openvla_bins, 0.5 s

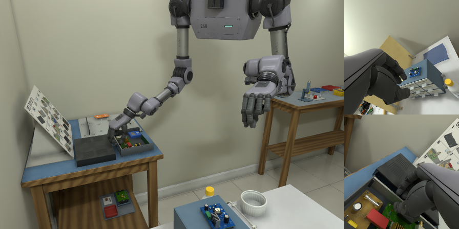R -262 134 1176, -9 95 31, -84 9 -54, 15, tips 15 32 124, 22 62 125, 5 62 125, -11 40 65, -27 38 58. L 238 26 735, -10 99 -2, 64 8 77, 18, tips 15 -30 124, 22 -64 126, 5 -63 125, -11 -40 66, -27 -38 60. Base. Camera 566, 1 -94 -34

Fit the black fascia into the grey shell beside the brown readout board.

128 118 124 128 128 128 40 128 128 128 128 128 128 128 128 128 128 128 128 128 128 129 128 128 128 128 128 128 49 128 128 128 128 128 128 128 128 128 128 128 128 128 128 128 128 128 128
